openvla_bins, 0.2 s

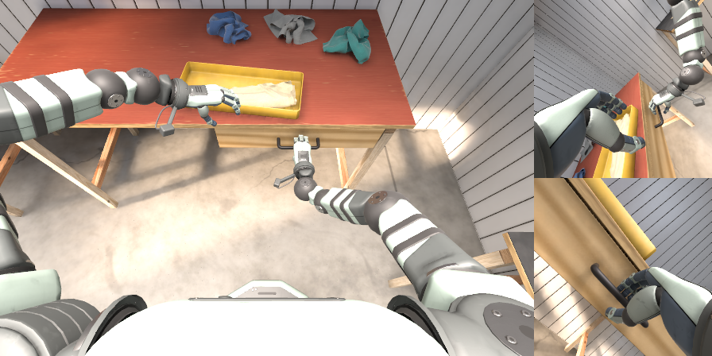R 104 -104 902, 0 -24 97, 2 -97 -24, 31, tips 13 18 104, 17 62 105, 3 61 105, -11 62 102. L -107 -157 654, 32 34 89, -89 43 15, 55, tips 12 -5 104, 17 -73 105, 4 -73 105, -10 -73 102. Base. Head 0 62. Camera 1514, 0 -47 -88

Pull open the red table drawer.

128 128 128 128 128 128 77 128 133 128 128 125 128 128 124 128 128 123 128 128 128 128 128 128 128 175 128 128 128 128 128 128 128 128 128 128 128 128 128 128 128 128 128
